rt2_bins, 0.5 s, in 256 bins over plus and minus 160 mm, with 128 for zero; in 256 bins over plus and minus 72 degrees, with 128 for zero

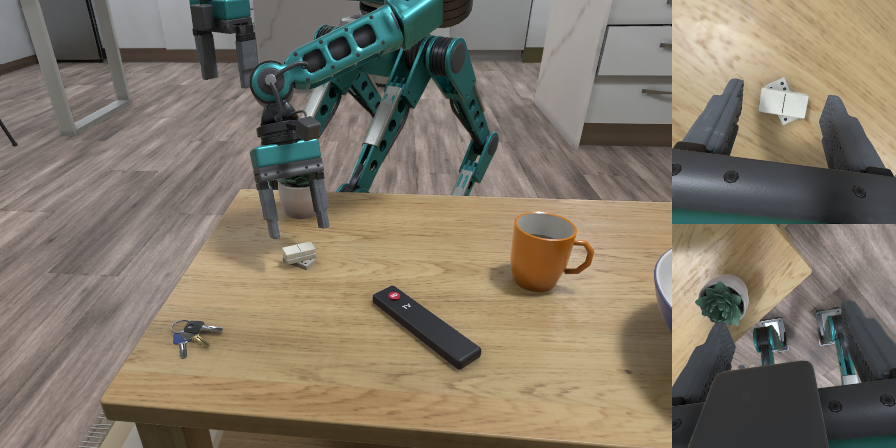R 473 10 242, 0 0 -100, 0 -100 0, 94. L 555 243 66, 20 37 -91, 88 -47 0, 66. Camera 1003 710 428, -66 -57 -49, -65 76 -2

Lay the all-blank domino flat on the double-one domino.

0 128 128 128 128 128 128 0 112 128 169 128 128 128 76
